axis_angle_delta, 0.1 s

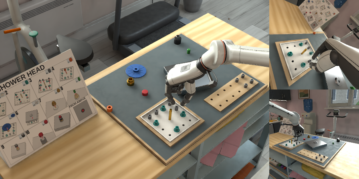R 553 104 926, 0 -1 -100, 82 58 -1, 6, tips 22 47 176, 22 87 178, 9 62 96, -14 59 86, -31 56 78. Base. Camera -118 938 2008, 54 -48 -69, -67 -75 0

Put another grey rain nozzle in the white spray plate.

position: -0.4 -2.7 0.4; rotation: -0.04 0.04 1.00 1.0; gripper: 0.6; thumb: 0.0 0.1 0.0; index: 0.0 0.0 0.0; middle: -0.1 0.0 0.7; ring: -0.1 0.1 0.5; little: 0.1 -0.1 0.5
